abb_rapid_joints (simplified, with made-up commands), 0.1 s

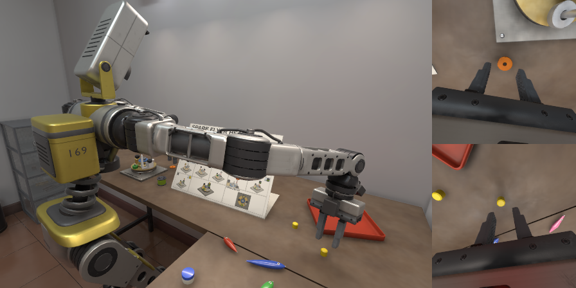R joints 91 88 -103 62 -87 90 -15, 291 -655 57, -18 3 -98, -20 -98 0, 31. L joints 89 36 -100 102 -93 80 -126, 434 132 44, 0 0 -100, 21 98 0, 47. Torso joints 362. Base. Camera -273 -723 453, 75 60 -28, 63 -78 1
T_ROB_R: MoveAbsJ [90.9,87.7,-102.6,62.1,-87.2,89.7,-14.6], v10, fine, tool0;
T_ROB_R: g_MoveTo 31.4;
T_ROB_L: MoveAbsJ [88.7,36.3,-100.2,102.1,-93.4,79.6,-125.6], v10, fine, tool0;
T_ROB_L: g_MoveTo 47.3;
Set_torso [361.9];
Set_base [0.0,0.0,0.0];

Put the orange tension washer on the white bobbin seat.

T_ROB_L: MoveAbsJ [88.3,36.4,-100.4,102.1,-93.8,79.2,-125.7], v20, fine, tool0;
